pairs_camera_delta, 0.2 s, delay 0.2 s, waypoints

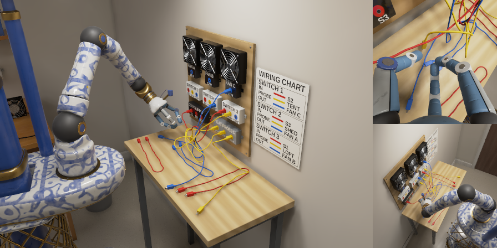R -53 3 1508, 67 74 -3, -61 53 -59, 18, tips 0 -34 147, 8 4 147, -7 4 147. Base. Camera 771, -4 -90 -44

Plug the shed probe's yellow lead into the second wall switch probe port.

position x=+17 y=+24 z=+8 rotation rx=-6.9 ry=-7.6 rz=-13.3 thumb thumb_x=+0 thumb_y=+0 thumb_z=+0 index index_x=+0 index_y=+0 index_z=+0 middle middle_x=+1 middle_y=+0 middle_z=+0 | base forward=+0 left=+0 turn_left=+0.0
